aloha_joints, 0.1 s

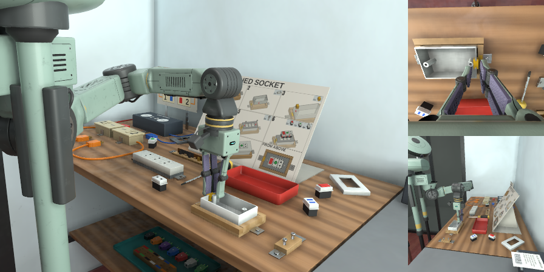R joints -12 97 78 128 77 95 88, 447 -294 48, -1 0 -100, 42 91 0, 17. Torso joints 584. Base. Camera -281 -521 384, 91 33 -27, 35 -94 4
[-0.211, 1.696, 1.361, 2.231, 1.337, 1.653, 1.535, 0.14, 0.584, 0.000, 0.000, 0.000]

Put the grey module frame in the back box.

[-0.213, 1.702, 1.350, 2.227, 1.326, 1.659, 1.538, 0.47, 0.584, 0.000, 0.000, 0.000]
